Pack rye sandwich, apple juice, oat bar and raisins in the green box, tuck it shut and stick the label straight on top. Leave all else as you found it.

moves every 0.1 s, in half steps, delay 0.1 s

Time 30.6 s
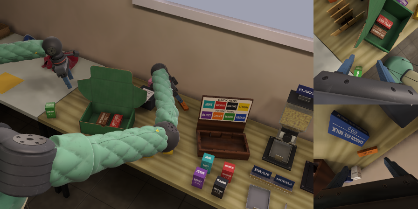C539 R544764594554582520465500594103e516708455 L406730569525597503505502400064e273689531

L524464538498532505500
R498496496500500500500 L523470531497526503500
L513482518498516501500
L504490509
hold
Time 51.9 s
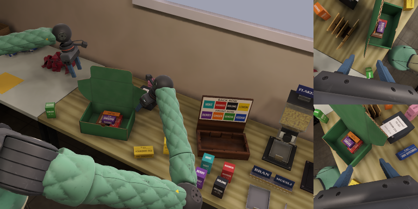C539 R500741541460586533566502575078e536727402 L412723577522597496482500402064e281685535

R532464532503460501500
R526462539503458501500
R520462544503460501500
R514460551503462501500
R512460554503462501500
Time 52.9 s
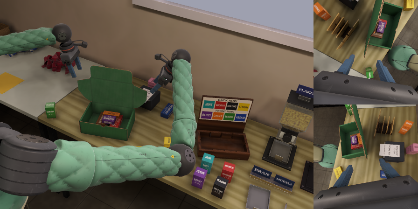C539 R508727559446584510518500598078e531714431 L412723577522597496482500402064e281685535

hold
hold
hold
R496496500
R496496500
R496496500
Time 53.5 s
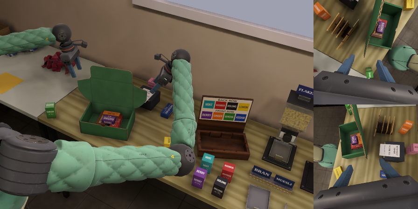C539 R508727560446584510518500598078e531714431 L412723577522597496482500402064e281685535

hold
hold
R487514500500500500460 L501518497500500500462
R475532503500500500460 L507538497
R465548505500500500460 L512556497
R463548506502500499462 L513558499
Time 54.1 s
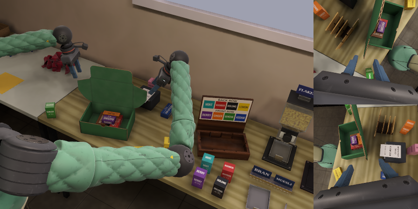C539 R505732560446584510518500598053e529717431 L413729577522597496482500402027e283688534

R464548503 L510556498
R470538503 L507546497
R482520499 L505526496
hold
R497496497
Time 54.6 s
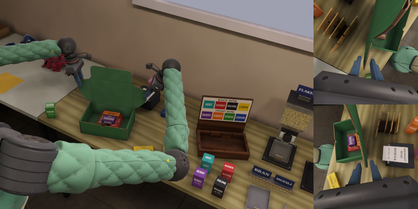C539 R498742561447584510518499598026e527722431 L416740577522597496482500402026e285692533

hold
hold
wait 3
L496496500
hold
hold
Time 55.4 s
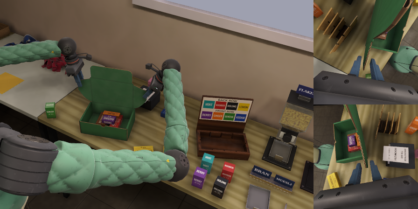C539 R498742561447584510518499598026e527722431 L415740577522597496482500402026e285692533

hold
R499496498500500500493 L497496497500502500493
hold
hold
L499498498502498499493
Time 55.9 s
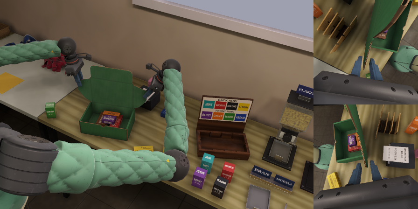C539 R499742561446584510518500598026e527722431 L415740577522597495481500402019e284692533

L499498498502498499493
R497496499500500500493 L497498499500500500494
L497496499500500500496
R497496499500500500496 L497496499500500500497
hold
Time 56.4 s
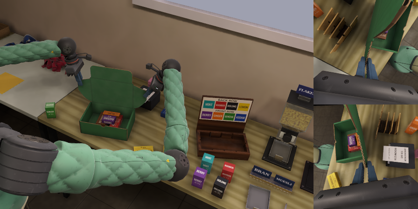C539 R499742561446584510518500598005e526722431 L415740577522597496482500402003e284692533

R497496497500500500497 L497498497500500500497
hold
hold
R497496497500502500500 L497498497500498500504
R498496495500508500500 L498498495500494500500
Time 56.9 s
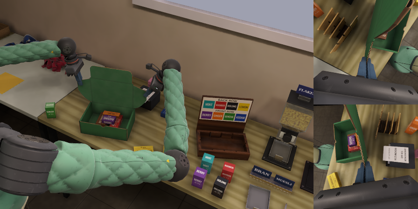C539 R498742561446584511519499598002e527722431 L415740577522597497482501402002e284692533

R496496491500514500504 L497498493500488500500
R494496487500520500500 L497498488500480500500
R493496485500526500500 L498498486500474500500
R492496482498532501500 L497498484498468501500
R489496481498536501500 L498498481498464501500
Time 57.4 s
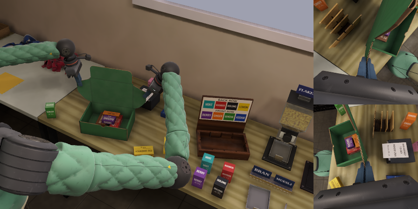C539 R498742558449584521537500593002e529725423 L415740574523597501501501400002e283693533

R487496482500538500500 L500498480500462500500
R487496482500538500500 L502498481500462500500
R485496482500538500500 L503496483500462500500
R484496483500538500500 L503496483498462501500
R484496485500536500500 L505498482498462501500
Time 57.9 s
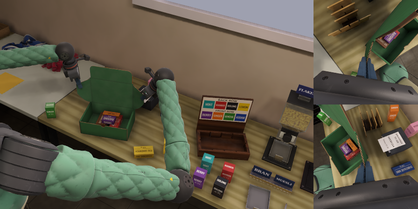C539 R495742554459583537566500575002e530730412 L416740570521597508534501406002e282695532

R484496485500536500500 L507498481500462500500
R483496486500536500500 L508498483500464500500
R481496487500536500500 L508498483500464500500
R480496489500536500500 L509496485500462500500
R480496489500538500500 L510496484500462500500
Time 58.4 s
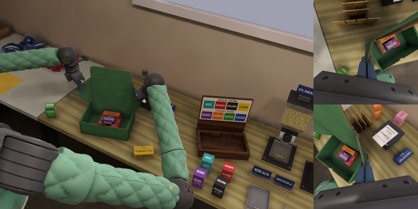C539 R491742551473583548587500549002e529734406 L418740566517597515563501423002e285698531

R479496492500538500500 L511496486499464498500
R479496492500536500500 L512498488499464498500
R477496493500536500500 L513498490500462500500
R478496495500536500500 L513498490500462500500
R479496497500536500500 L515498489500462500500
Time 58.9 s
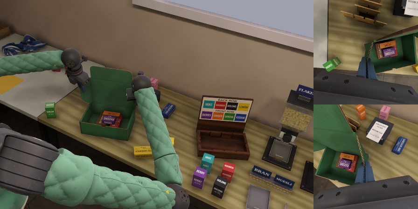C539 R486742549491583554598500517002e525739405 L421740563511597520585500448002e291701532

R477496497500536500500 L514498492499464498500
R477496497500536500500 L514498492499464498500
R476496500500538500500 L515498493500464500500
R478496501500536500500 L517498494500462500500
R480500496506530499500 L513502490507470497500
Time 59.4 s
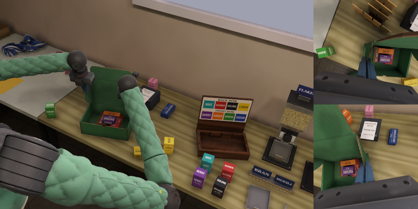C539 R481742549509584554599500484002e517745411 L425740561504597522598500479002e299704532

R485508482519516498500e486524474 L503508479520484495500
R488516473529508496500e497528440 L496514471530492493500
R490518469532502494500 L494518468534496493500
R492520473532500492500 L493520470534500493500
R493524475532500492500 L492524473534500493500
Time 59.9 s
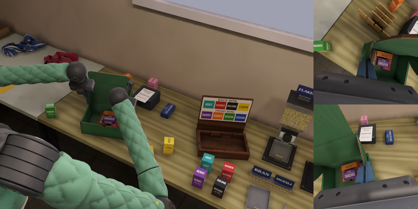C539 R479746544516568572597502476002e516752395 L425744555507589545599499487002e296708530

R494526477532500494500 L493524475534500493500e487516491
R494526478532500494500 L494526477532500492500
R495526480532500492500 L494526477532500492500e493510494
R494526481532500492500 L494528477534500493500e498488505
R494526483528500494500 L499526478530502493500e512442527
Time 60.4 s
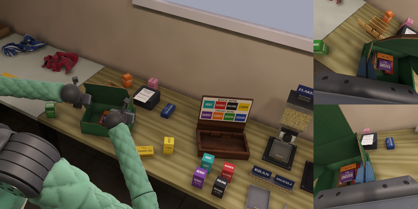C539 R478753539519542589597503478002e509761375 L424751549511571570599498486002e293709529

R497522488522500494500 L500522485524502495500e530396546
R498518492517498494500 L499518487519504498500e549362554
R499514494515496493500 L494516492517504499500e561358547
R497512493511498495500 L491512495513502499500e554392530
Le528446513
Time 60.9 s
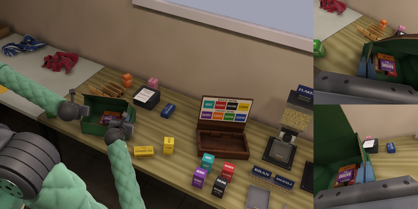C539 R478758536519525595598502480002e500767364 L424756546514557581599499483002e305679540

R497498499499500498500
hold
L497498499500500500500
hold
hold
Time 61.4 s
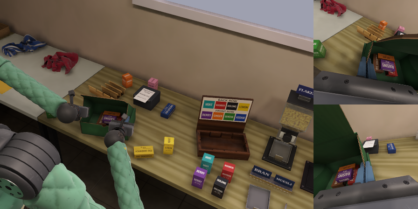C539 R478759536519525595598502480002e501767364 L423756547514556581599499483002e306677540

R497496499
hold
L497498499499500498540
L497498499499500498540
L497496499500500500540
L499496498500500500540
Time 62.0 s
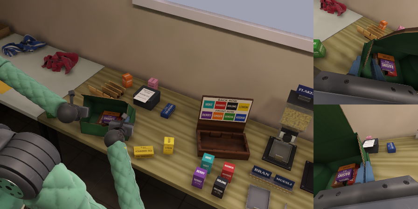C539 R478759536519526595598502480002e501766365 L423756547514557581599499484042e305677540

L499496498500500500540
L497496499500500500540
L497496499502500499526
hold
L495492489498500501500
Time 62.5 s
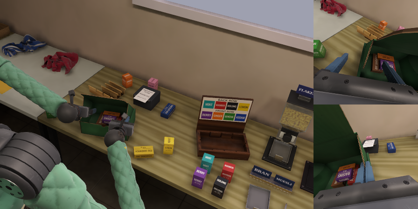C539 R478759536519526595598502480002e502766365 L423756546514556581599499484100e306677540

L490480474496500500500
L485466448492502502500e490488502
L478450424489502501500e493478503
L478436413487500501500
L481430410486500504500
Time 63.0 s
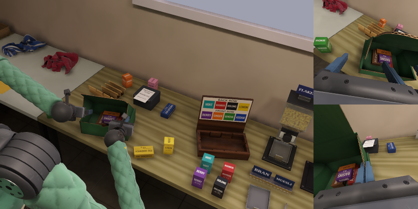C539 R478759536519526595598502480002e501766365 L420747533515562577599498483100e304673541

L497422427485500505500e511470506
L526412460482502504500e527456505
L552410494482500504500
L566412520484500503500
L570420534484500503500
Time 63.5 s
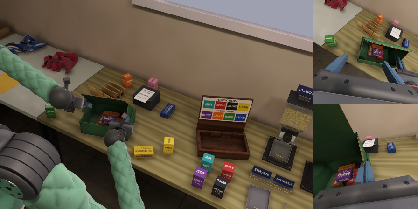C539 R478759536519526595598502480002e502766365 L428726525512573567598499483100e310663542

L573426544484502503500
L560460545486502502500e533478500
L539514546488502503500
L517554532490500502500
L498566495
